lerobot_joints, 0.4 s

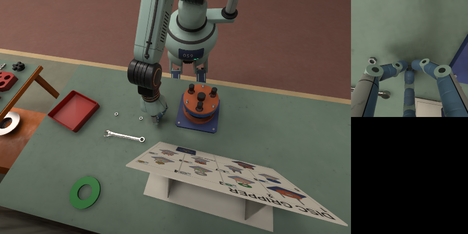R joints 18 34 91 5 45 -83, 496 -169 23, 0 1 -100, 47 88 0, 9, tips 0 -12 146, 11 6 146, -11 6 146. Torso joints 224. Base. Camera 817 -82 614, -48 -1 -88, 1 100 -2
{"j1.pos": 18.1, "j2.pos": 34.4, "j3.pos": 91.0, "j4.pos": 4.7, "j5.pos": 45.5, "j6.pos": -82.9, "grip.pos": 6, "thumb_x.pos": 0.0, "thumb_y.pos": -12.2, "thumb_z.pos": 145.9, "index_x.pos": 10.8, "index_y.pos": 6.5, "index_z.pos": 146.5, "middle_x.pos": -10.8, "middle_y.pos": 6.0, "middle_z.pos": 146.3, "t1.pos": 224.0, "forward.pos": 0.0, "left.pos": 0.0, "turn_left.pos": 0.0}

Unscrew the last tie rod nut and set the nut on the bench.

{"j1.pos": 18.1, "j2.pos": 35.2, "j3.pos": 91.3, "j4.pos": 4.9, "j5.pos": 44.2, "j6.pos": -83.1, "grip.pos": 10, "thumb_x.pos": 0.0, "thumb_y.pos": -16.0, "thumb_z.pos": 146.1, "index_x.pos": 14.0, "index_y.pos": 8.1, "index_z.pos": 146.4, "middle_x.pos": -14.0, "middle_y.pos": 8.0, "middle_z.pos": 146.3, "t1.pos": 224.1, "forward.pos": 0.0, "left.pos": 0.0, "turn_left.pos": 0.0}
